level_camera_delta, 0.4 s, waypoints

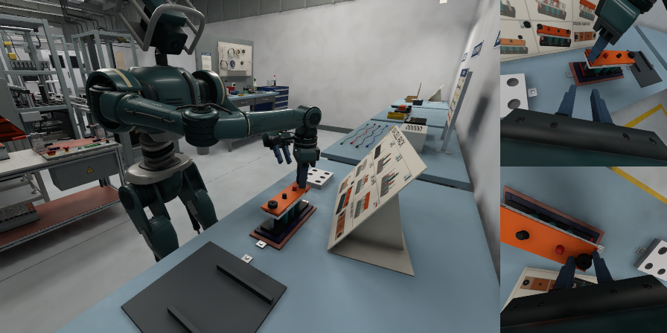R 166 327 664, 0 100 1, 0 -1 100, 32. L 130 305 801, 22 59 -77, -90 -19 -40, 28. Base. Camera 428, 0 38 92, 100 -1 0

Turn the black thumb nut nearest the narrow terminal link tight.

R500500500500496500482 L500500499500499500500 B500500500
